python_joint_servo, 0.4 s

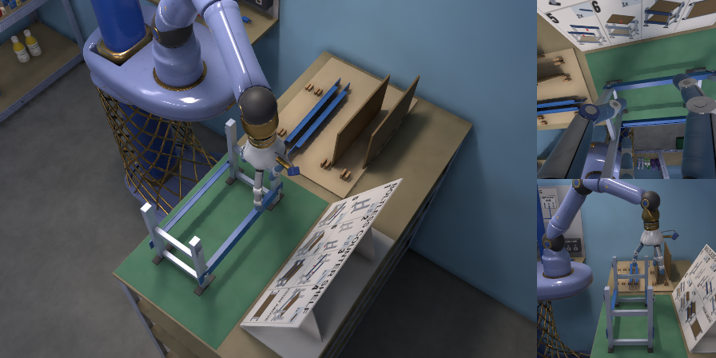R joints 16 31 -16 77 14 72 96, 542 -217 235, 6 6 -100, -64 -77 -9, 94, tips 0 -8 147, 68 39 147, -68 39 147. Torso joints 579. Base. Camera 938 -775 1259, -32 45 -83, 81 59 1
arm.servo_j([0.285, 0.546, -0.272, 1.349, 0.238, 1.251, 1.671])
arm.gripper.move(0.094)
arm.move_thumb(0.000, -0.008, 0.147)
arm.move_index(0.068, 0.039, 0.147)
arm.move_middle(-0.068, 0.039, 0.147)
torso.move(0.579)
base.move(0.000, 0.000, 0.000)

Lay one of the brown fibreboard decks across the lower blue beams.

arm.servo_j([0.153, 0.459, -0.162, 1.356, 0.104, 1.344, 1.383])
arm.move_index(0.068, 0.038, 0.147)
arm.move_middle(-0.068, 0.038, 0.147)
